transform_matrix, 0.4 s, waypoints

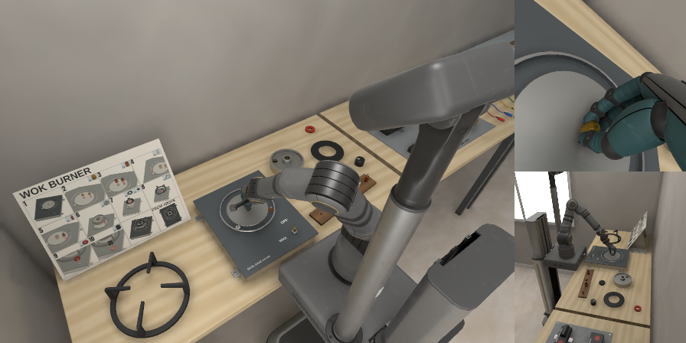R 419 133 64, -1 1 -100, 95 -33 -1, 5, tips 14 31 104, 21 50 105, 6 48 105. Base. Camera -192 494 938, 59 -39 -71, -55 -83 -1
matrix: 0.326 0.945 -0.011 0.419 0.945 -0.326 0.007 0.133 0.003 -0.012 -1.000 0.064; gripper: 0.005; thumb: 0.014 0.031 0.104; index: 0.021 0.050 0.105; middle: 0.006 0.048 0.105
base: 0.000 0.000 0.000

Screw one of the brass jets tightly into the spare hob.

matrix: 0.918 0.396 -0.003 0.421 0.396 -0.918 0.006 0.134 -0.001 -0.007 -1.000 0.064; gripper: 0.000; thumb: 0.018 0.047 0.099; index: 0.018 0.039 0.102; middle: 0.005 0.044 0.103
base: 0.001 0.000 -0.001
